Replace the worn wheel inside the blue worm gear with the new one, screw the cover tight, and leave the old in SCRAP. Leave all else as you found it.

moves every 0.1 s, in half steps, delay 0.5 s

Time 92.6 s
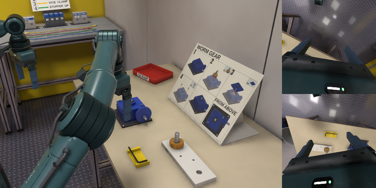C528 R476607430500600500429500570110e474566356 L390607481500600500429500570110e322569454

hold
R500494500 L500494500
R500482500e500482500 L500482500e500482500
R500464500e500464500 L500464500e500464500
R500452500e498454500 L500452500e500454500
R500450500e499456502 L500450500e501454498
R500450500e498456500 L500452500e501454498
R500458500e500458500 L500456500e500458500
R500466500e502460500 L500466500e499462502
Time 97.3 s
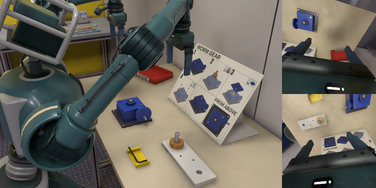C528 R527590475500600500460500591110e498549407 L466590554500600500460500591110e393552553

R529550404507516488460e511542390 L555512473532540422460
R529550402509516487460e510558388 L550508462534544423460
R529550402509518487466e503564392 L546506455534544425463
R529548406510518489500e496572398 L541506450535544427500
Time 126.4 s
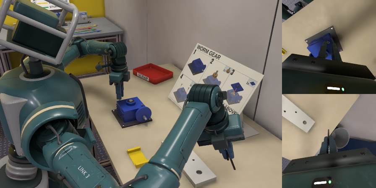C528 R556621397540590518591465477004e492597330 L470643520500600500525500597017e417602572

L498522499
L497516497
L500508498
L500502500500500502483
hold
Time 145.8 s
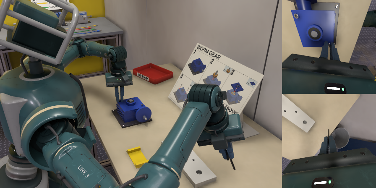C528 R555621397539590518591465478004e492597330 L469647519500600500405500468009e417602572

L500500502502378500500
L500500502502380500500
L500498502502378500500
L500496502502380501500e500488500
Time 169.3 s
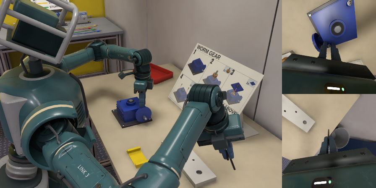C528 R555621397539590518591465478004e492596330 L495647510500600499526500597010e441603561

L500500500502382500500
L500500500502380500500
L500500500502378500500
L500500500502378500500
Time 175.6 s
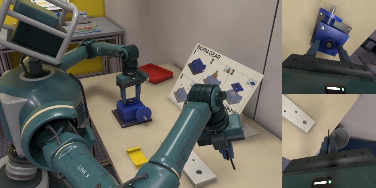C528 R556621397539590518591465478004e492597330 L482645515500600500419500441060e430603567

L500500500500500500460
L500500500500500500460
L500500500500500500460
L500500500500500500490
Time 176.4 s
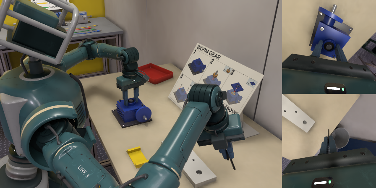C528 R555621397539590518591465478004e492597330 L482647515500600500419500441041e430604567

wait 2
L500488500
L500474500e500482500
L502454500e503472497
L499442502
L484446519
L467460539
L450480562
L439494577
L433498583
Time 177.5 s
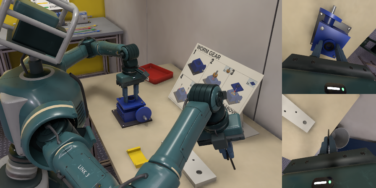C528 R555621397539590517591465478004e492597330 L482642515500600500419500441041e430600567

L433500583
L434502581
L438508574
L456530553
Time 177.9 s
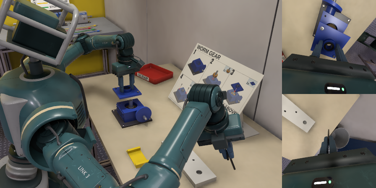C528 R556621397539590518591465478004e492597330 L476633522500600500419500441041e421598570

L475554531
L489574513
L497582505
L500576500
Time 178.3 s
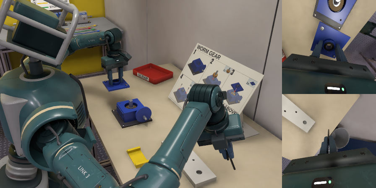C528 R556621397539590518591465478004e492597330 L462634541501600500419500441041e398601574

L500564498
L500544498
L500526500e498498500
L500510500e498494500
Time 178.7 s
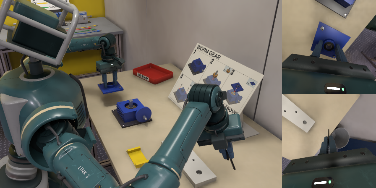C528 R555621397539590518591465478004e492597330 L456642548500600500419500441041e386604573

hold
hold
hold
L500502500500500500515
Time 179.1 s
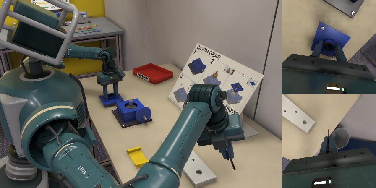C528 R555621397539590518591465478004e492597330 L455659549500600500419500441041e384607572

hold
hold
hold
hold
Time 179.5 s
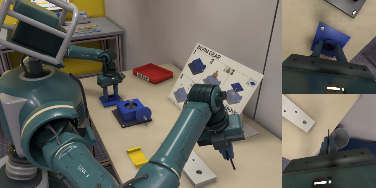C528 R556621397539590517591465478004e492597330 L455660549500600500419500441041e384606572

hold
L500466500
L500432500
L500416500
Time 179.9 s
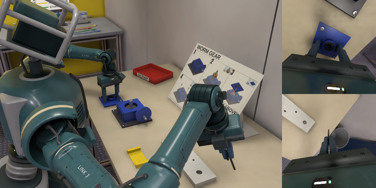C528 R555621397539590518591465478004e492597330 L455660549500600500419500441056e384606572

L503422497500500500478
L514438484
L530456465
L546478445
L556492430e593486501
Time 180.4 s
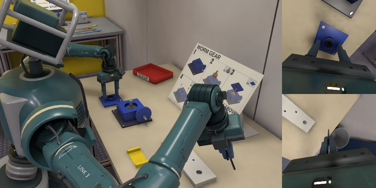C528 R555621397539590518591465478004e492597330 L455653549500600500419500441056e384605573

L563500422e600488497
L563500424
L561502423
L559504425
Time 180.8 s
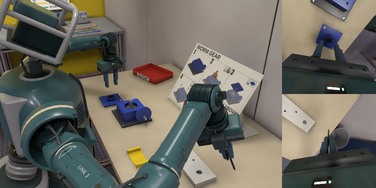C528 R555621397540590517591464478004e492597330 L458640545501600500419501441034e391603573

L552512437
L538520453
L518516475
L506506492
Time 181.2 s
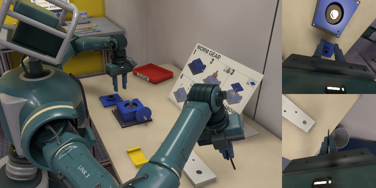C528 R556621397540590518591464478004e492597330 L469638531500600500419500441034e412601573

hold
hold
hold
L498518500
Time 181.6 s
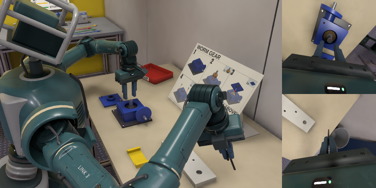C528 R556621397539590517591465478004e492597330 L482641516500600500419500441034e429601568

L498536500
L500536502
L500526500
L500512500
hold
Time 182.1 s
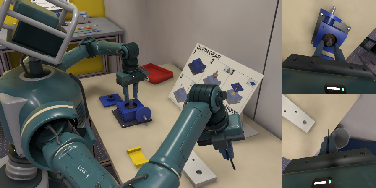C528 R555621397539590518591465478004e492597330 L482642515500600500419500441034e430601567

hold
L500500500500500500466
hold
hold
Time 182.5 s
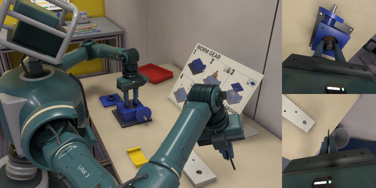C528 R555621397539590518591465478004e492597330 L482648515500600500419500441034e430604567

hold
hold
hold
hold
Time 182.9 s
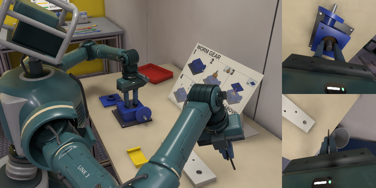C528 R555621397539590518591465478004e492597330 L482649515500600500419500441027e430605567

hold
L500486500
L500468500
L502444500e505468497
L500428502
L499418504500498498500e499452496
L497420513501494498500e487444499
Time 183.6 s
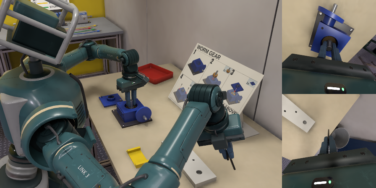C528 R555621397539590518591465478004e492597330 L482649515500600500419500441017e430605567

L490444542500480492500e452464514
L480472575500464484500e416494528
L473490596499456480500e394512531
L472494602500454477500
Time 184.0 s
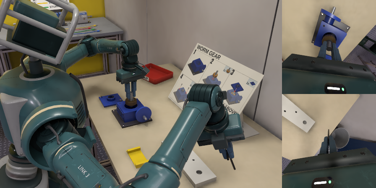C528 R556621397539590518591465478004e492597330 L482639515500600500419500441017e430600567

L472498602500452477500
L472498602501452479500
L471496604499452480500
L473496604500452477500
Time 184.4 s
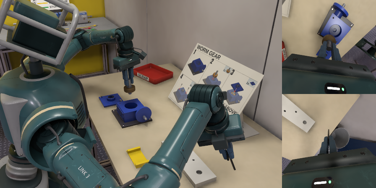C528 R556621397539590518591465478004e492597330 L479627526509600500432506427017e421593570

L477498605500452477500
L487500602500454477500
L505502600501452479500
L524506593501454479500
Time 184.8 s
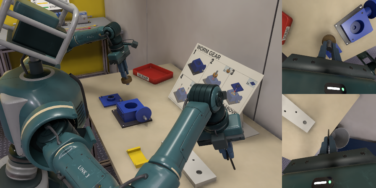C528 R555621397539590518591465478004e492597330 L474627548524597506463514408017e398597574

L543510588501456479500
L557512586501456479500
L567514584501456479500
L570516581500456477500
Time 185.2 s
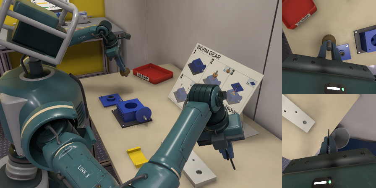C528 R555621397539590518591465478004e492597330 L470627571536592516500517401017e381601572

L571516585500454477500
L571516583501456479500
L573514583503456479500e574504500
L567512576503458479500e575502501
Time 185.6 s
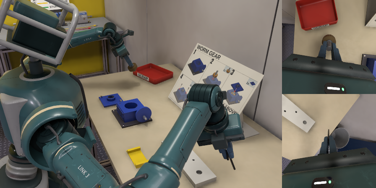C528 R555621397539590517591464478004e492597330 L480630590542586528535514407017e383602572

L542506545502474485500e548502500
L518500512e518502499
L503494497e504500499
Le502498501
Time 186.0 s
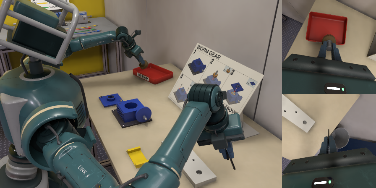C528 R556621397540590517591464478004e492597330 L494634609543580542565505424017e396604574

L501498498500500500500
hold
hold
hold
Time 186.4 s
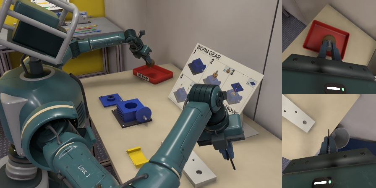C528 R555621397539590517591465478004e492597330 L501636617542576549576500435017e406604574

hold
hold
L500494498
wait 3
L508518508
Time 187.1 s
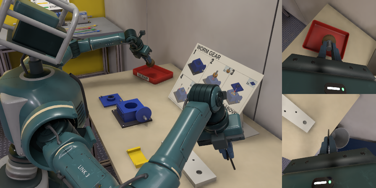C528 R556621397539590517591465478004e492597330 L502636617542577549576500435017e406604574

L514538515
L514550515
L511544510
L505540505
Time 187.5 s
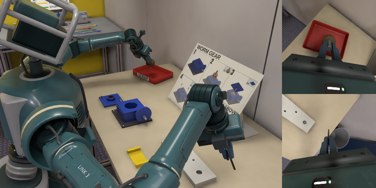C528 R556621397539590517591465478004e492597330 L502636617542577549576500435017e406604574

L500536500
L500528498
L500518498
L500506500
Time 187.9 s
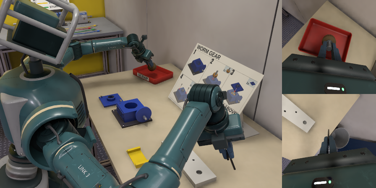C528 R556621397539590517591465478004e492597330 L504644619541577549576500435017e409606573

hold
hold
L500506500498500500516
hold
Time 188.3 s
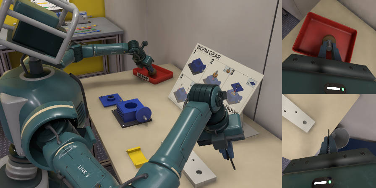C528 R556621397539590517591465478004e492597330 L505652620542577549576500435017e409609573

L500502500
hold
hold
hold
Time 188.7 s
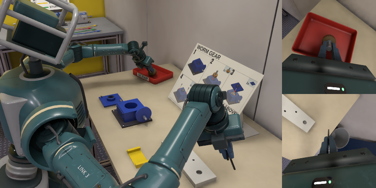C528 R555621397539590518591465478004e492597330 L505652620542576549576500435017e409609573

hold
hold
L488478486
L476458471500502502508
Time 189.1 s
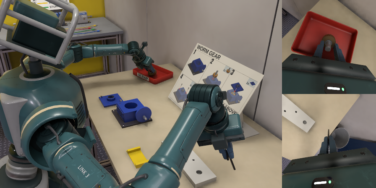C528 R555621397539590518591465478004e492597330 L505652620542577549576499435033e409609573

L467448461500506502500
L463450454501514506500
L452456440502530514500
L442460426501544520500
L435462417500552523500
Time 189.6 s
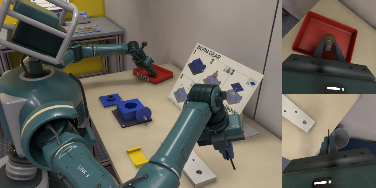C528 R556621397539590517591465478004e492597330 L504651619542577549576500435033e408609573

L435462416500554523500
L435462417500554525500
L435462417502554524500
L437462415502554524500
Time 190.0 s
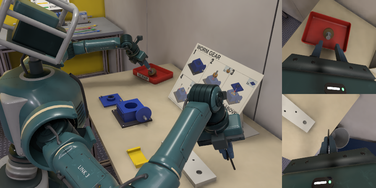C528 R556621397539590518591465478004e492597330 L496640609543578545568504427041e398606574

L443466414500552525500
L458472410500552525500
L476478407500552523500
L498486403500552523500e541486508
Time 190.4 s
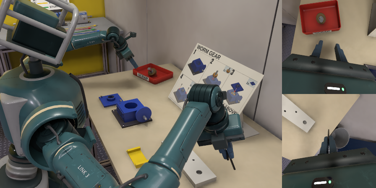C528 R555621397539590518591465478004e492597330 L482632591544585530535515407041e384603572

L513492398502552522500e565478510
L525496397502550522500
L531500395502550522500
L533502396502550522500
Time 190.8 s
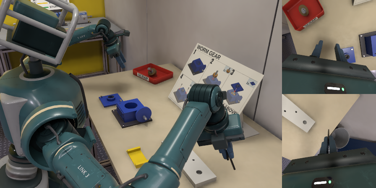C528 R555621397539590518591465478004e492597330 L470625573538591516495520402041e379602571

L533502396502548522500
L536502398501544520500
L540504399500540516500
L544506404500532515500e605478465
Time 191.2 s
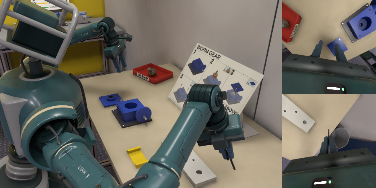C528 R555621397539590517591465478004e492597330 L470623555528596507460518410041e391598573

L548506405501528512500e598462454
L551506408502522508500e590462448
L556506411501516506500
L561508414499510504500
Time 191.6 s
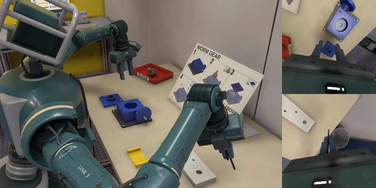C528 R555621397540590517591464478004e492597330 L477623532513599501429510431041e415594571

L563512416
L566512413500502498500
L567512415
L567512417
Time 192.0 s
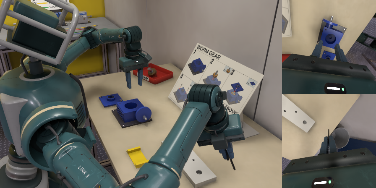C528 R555621397539590517591465478004e492597330 L488625509502600500413502451041e437588562

L569512416
L567512417
L566514419
L565516422
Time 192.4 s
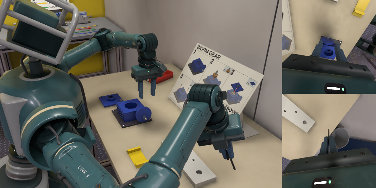C528 R556621397539590517591464478004e492597330 L500626493499600500411500455041e455586547

L558520429
L540536455
L520548480
L508536498
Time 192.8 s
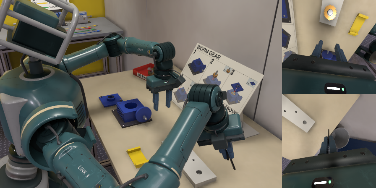C528 R555621397539590517591464478004e492597330 L516629472500600500411500455041e467587528

hold
hold
hold
hold
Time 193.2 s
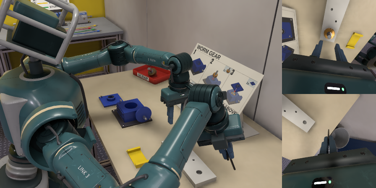C528 R555621397539590518591465478004e492597330 L527634458499600500411500455041e474589510

L500500500
L500504500
L498520499
L497536497
L497542497
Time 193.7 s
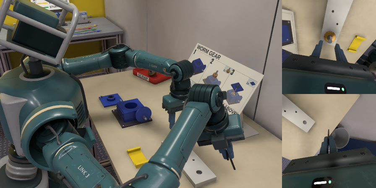C528 R555621397539590518591465478004e492597330 L528639457500600500411500455041e474591510

L500536498
L500530498
L500522500
L498512500
L500504500
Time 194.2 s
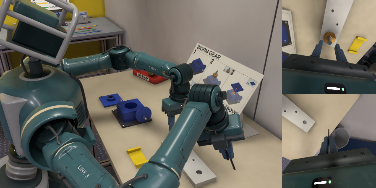C528 R555621397539590518591465478004e492597330 L527643457500600500411500455041e475593510

hold
L500500500500500500460
hold
hold
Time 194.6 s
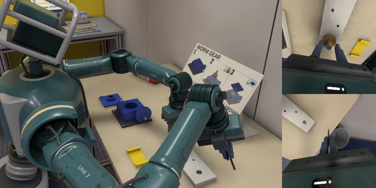C528 R555621397539590518591465478004e492597330 L527649457500600500411500455041e475597510

hold
hold
hold
hold
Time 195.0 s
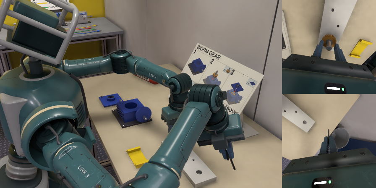C528 R555621397539590518591465478004e492597330 L527650457500600500411500455032e475597511

hold
L500484500
L500466500
L500440498
L500420500
L500412500500498500500
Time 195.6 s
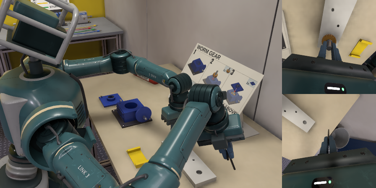C528 R555621397539590518591465478004e492597330 L527650457500600500411500455017e475597511

L496418507500496500500
L476444529500494500500
L458470554500494500500
L442486573500494500500
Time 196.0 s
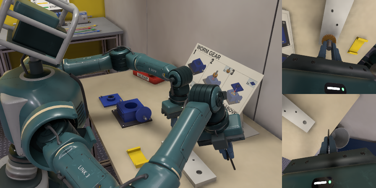C528 R556621397539590518591465478004e492597330 L527642457500600500411500455017e475594510

L436494580500494500500
L436498580500494502500
L435498583500494502500
L434498581500494502500
